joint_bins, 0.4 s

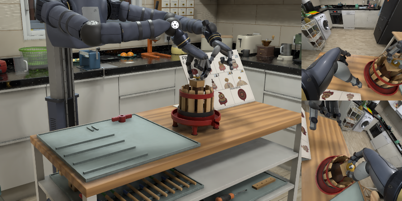R joints 74 17 -72 67 54 -62 29, 696 -39 223, 0 0 -100, 93 37 0, 25, tips 15 25 124, 24 64 126, 6 67 125, -10 43 56, -22 41 51. L joints 76 35 -82 65 89 -37 37, 728 138 237, 0 -57 -82, -100 0 0, 70, tips 15 12 123, 15 -103 125, 6 -44 74, -10 -40 66, -21 -39 59. Torso joints 881. Base. Camera 1230 -1312 499, -49 83 -27, 86 51 0

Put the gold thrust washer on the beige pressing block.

127 128 128 127 127 129 128 27 128 128 128 128 128 128 128 128 128 128 128 128 128 128 128 128 128 128 128 128 128 128 187 128 128 128 128 128 128 128 128 128 128 128 128 128 128 128 128 128 128 128
